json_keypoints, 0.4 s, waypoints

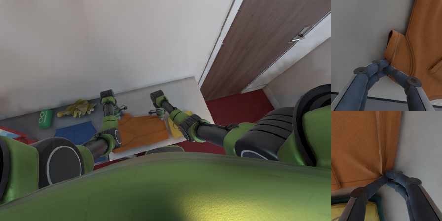R 422 -6 22, 4 0 -100, 99 14 4, 0, tips 0 -5 145, 12 6 147, -12 5 146. L 459 312 37, 6 1 -100, -99 -14 -6, 0, tips 0 4 145, 12 -4 147, -12 -5 147. Base. Camera 90 -5 987, 36 -4 -93, -12 -99 0
{"right": {"points": [417.2, -6.3, 141.9, 411.9, -7.2, 21.6, 431.7, -4.4, 22.3], "thumb": [0.0, -5.3, 145.0], "index": [11.5, 6.1, 146.6], "middle": [-11.5, 5.4, 146.2]}, "left": {"points": [452.2, 311.1, 157.3, 449.6, 310.8, 36.9, 469.4, 313.7, 38.1], "thumb": [0.0, 3.7, 145.2], "index": [11.5, -4.4, 147.0], "middle": [-11.5, -4.6, 146.8]}, "base": [0.0, 0.0, 0.000]}

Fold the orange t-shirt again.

{"right": {"points": [405.4, -6.5, 149.3, 407.9, -6.8, 28.9, 427.6, -3.8, 31.0], "thumb": [0.0, 27.5, 122.0], "index": [11.5, -20.9, 130.6], "middle": [-11.5, -21.0, 131.2]}, "left": {"points": [419.2, 306.6, 185.8, 429.3, 308.2, 65.8, 448.8, 311.0, 69.2], "thumb": [0.0, -29.1, 121.4], "index": [11.5, 23.6, 130.0], "middle": [-11.5, 23.7, 129.7]}, "base": [-0.2, -0.4, 0.000]}
